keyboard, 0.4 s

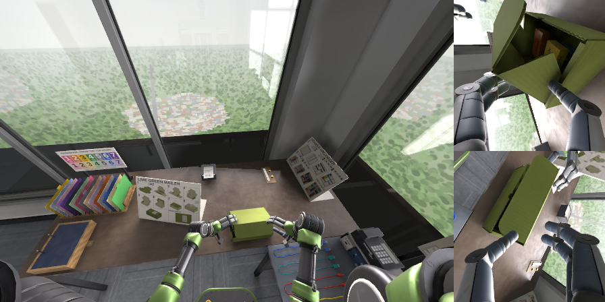R 238 820 304, -56 69 45, -55 -72 43, 40, tips 0 -27 145, 12 33 146, -12 27 147. L 29 904 358, 84 33 43, -33 94 -7, 63, tips 0 40 146, 12 -40 147, -12 -41 146. Base. Camera 1031, 0 69 73, 100 0 0

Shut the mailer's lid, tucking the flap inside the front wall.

R> a63 f6 w12 k7 e12 l4 thumb 0 0 -1 index 0 -4 0 middle 0 0 -1 L> z13 thumb 0 1 0 index 0 -1 -1
